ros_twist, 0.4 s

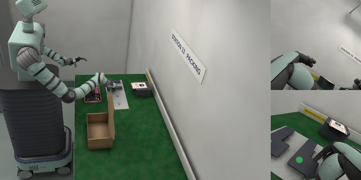R 562 -37 21, 2 34 -94, 100 -4 0, 24, tips 12 14 104, 13 63 105, 6 37 57. L 332 246 97, 41 -91 4, -82 -38 -42, 81, tips 13 10 103, 18 -89 104, 3 -89 105. Base. Camera 336 -1483 1123, 22 77 -59, 97 -20 11

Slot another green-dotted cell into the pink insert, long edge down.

right_twist: {linear: {x: 0.000, y: 0.000, z: 0.064}, angular: {x: 0.00, y: 0.00, z: 0.00}}
right_gripper: {position: 0.009}
right_thumb: {thumb_x: 0.001, thumb_y: -0.003, thumb_z: -0.001}
right_index: {index_x: 0.000, index_y: 0.000, index_z: 0.000}
right_middle: {middle_x: 0.000, middle_y: 0.000, middle_z: 0.000}
left_twist: {linear: {x: 0.000, y: 0.000, z: 0.000}, angular: {x: 0.00, y: 0.00, z: 0.00}}
left_gripper: {position: 0.081}
left_thumb: {thumb_x: 0.000, thumb_y: 0.000, thumb_z: 0.000}
left_index: {index_x: 0.000, index_y: 0.000, index_z: 0.000}
left_middle: {middle_x: 0.000, middle_y: 0.000, middle_z: 0.000}
cmd_vel: {linear: {x: 0.000, y: 0.000}, angular: {z: 0.000}}
